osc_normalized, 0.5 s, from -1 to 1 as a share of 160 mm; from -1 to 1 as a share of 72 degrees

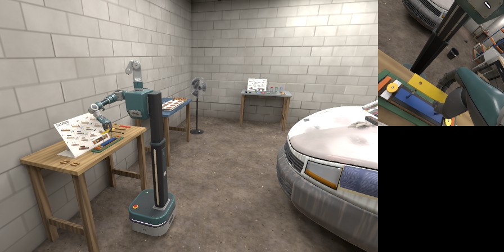R 345 88 135, -2 0 -100, -100 0 2, 26, tips 15 27 124, 23 67 125, 6 67 125, -10 42 56, -22 42 51. Base. Camera -854 1472 768, 29 -90 -33, -95 -30 0

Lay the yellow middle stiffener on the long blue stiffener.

[0.063, 0.013, -0.109, -0.004, 0.015, 0.000, 0.77, 0.000, 0.000, 0.000, 0.000, 0.000, 0.000, 0.000, 0.000, 0.000, 0.000, 0.000, 0.000, 0.000, 0.000, 0.000, 0.000, 0.000, 0.000]
